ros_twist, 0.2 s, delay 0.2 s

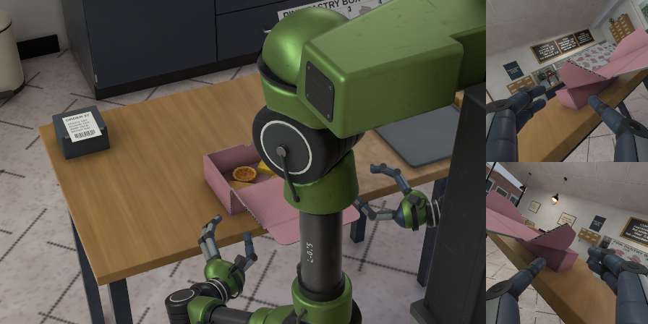R 470 -176 880, 83 52 22, 33 -76 56, 64, tips 0 -41 146, 12 39 147, -12 39 147. L 470 171 880, 82 -52 22, -33 -76 -56, 63, tips 0 41 146, 12 -40 147, -12 -39 147. Base. Camera -633 652 2009, 71 -33 -62, -43 -90 -1

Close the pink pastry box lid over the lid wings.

right_twist: {linear: {x: 0.001, y: 0.122, z: 0.000}, angular: {x: 0.08, y: 0.05, z: 0.25}}
right_gripper: {position: 0.068}
right_thumb: {thumb_x: 0.000, thumb_y: 0.000, thumb_z: 0.000}
right_index: {index_x: 0.000, index_y: 0.000, index_z: 0.000}
right_middle: {middle_x: 0.000, middle_y: 0.000, middle_z: 0.000}
left_twist: {linear: {x: 0.005, y: -0.126, z: 0.000}, angular: {x: -0.09, y: 0.03, z: -0.26}}
left_gripper: {position: 0.068}
left_thumb: {thumb_x: 0.000, thumb_y: 0.000, thumb_z: 0.000}
left_index: {index_x: 0.000, index_y: 0.000, index_z: 0.000}
left_middle: {middle_x: 0.000, middle_y: 0.000, middle_z: 0.000}
cmd_vel: {linear: {x: 0.000, y: 0.000}, angular: {z: 0.00}}
